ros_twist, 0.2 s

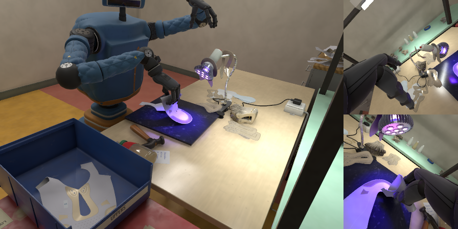R 569 -168 109, 5 12 -99, 99 10 6, 0, tips 25 38 123, 24 55 122, 6 47 116, -13 44 112. L 497 172 387, 17 0 -99, -99 0 -17, 96, tips 17 13 122, 29 -106 123, 6 -107 125, -18 -107 121. Camera 1070 -992 562, -45 76 -47, 83 55 9

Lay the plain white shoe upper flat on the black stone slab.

right_twist: {linear: {x: 0.084, y: -0.056, z: -0.123}, angular: {x: -0.05, y: 0.14, z: -0.07}}
right_gripper: {position: 0.000}
right_thumb: {thumb_x: 0.000, thumb_y: 0.000, thumb_z: 0.000}
right_index: {index_x: 0.000, index_y: 0.000, index_z: 0.000}
right_middle: {middle_x: 0.000, middle_y: 0.000, middle_z: 0.000}
right_ring: {ring_x: 0.000, ring_y: 0.000, ring_z: 0.000}
left_twist: {linear: {x: 0.000, y: 0.000, z: 0.000}, angular: {x: 0.00, y: 0.00, z: 0.00}}
left_gripper: {position: 0.096}
left_thumb: {thumb_x: 0.000, thumb_y: 0.000, thumb_z: 0.000}
left_index: {index_x: 0.000, index_y: 0.000, index_z: 0.000}
left_middle: {middle_x: 0.000, middle_y: 0.000, middle_z: 0.000}
left_ring: {ring_x: 0.000, ring_y: 0.000, ring_z: 0.000}
